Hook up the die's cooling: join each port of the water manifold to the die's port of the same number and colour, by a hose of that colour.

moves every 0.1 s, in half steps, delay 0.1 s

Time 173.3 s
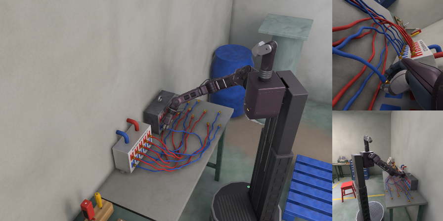C539 R486868659471595512462500408012t512527605i520551605m505553605r491536547l482535543e567801684

R494498497506514514500
R497498497
hold
hold
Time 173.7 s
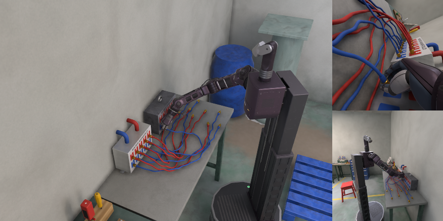C539 R485868659466592517456500410012t513527605i520551605m505553605r491536547l482535543e568802685

R499500501506500511500t505525489i497487495m500487494r500500501
R499500504512498522500t507539476i496479490m499479489l500500501
R499498507515496530500t508546465i495474486m498475484
R498496509517496532500
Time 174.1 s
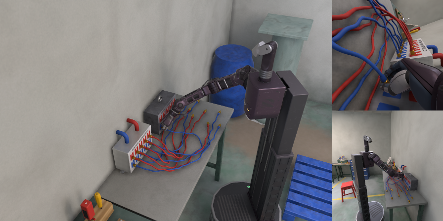C539 R485869659458588521457501410011t514528604i520551605m506553605r491536547l481535543e570802686

R496496510517498532500t508544466m498474484r500500499l501500499
R493496510515498530500
R493494513509498522500m498473483
R488494519
